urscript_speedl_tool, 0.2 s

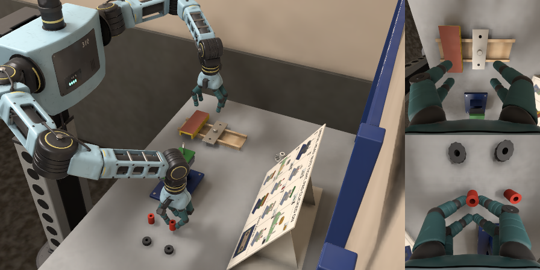R -68 997 830, -1 100 0, -90 -1 43, 13, tips 19 -15 131, 19 15 131, -19 7 128, -19 -6 128. L 36 884 1270, 0 100 0, 90 0 -43, 70, tips 19 43 131, 19 -43 131, -19 -43 131, -19 43 131. Base. Camera 1035, 1 63 78, 100 -1 0

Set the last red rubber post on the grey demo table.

speedl(in_tool([-0.002, 0.000, 0.028, 0.00, 0.00, 0.00]), a=5) # right
rq_move(254) # right
set_thumb([0.000, 0.000, 0.000]) # right
set_index([0.000, 0.000, 0.000]) # right
set_middle([0.000, 0.000, 0.000]) # right
set_ring([0.000, 0.000, 0.000]) # right
speedl(in_tool([0.002, 0.000, 0.000, 0.00, 0.00, 0.00]), a=5) # left
rq_move(95) # left
set_thumb([0.000, 0.000, 0.000]) # left
set_index([0.000, 0.000, 0.000]) # left
set_middle([0.000, 0.000, 0.000]) # left
set_ring([0.000, 0.000, 0.000]) # left
set_base([0.000, 0.000, 0.00])
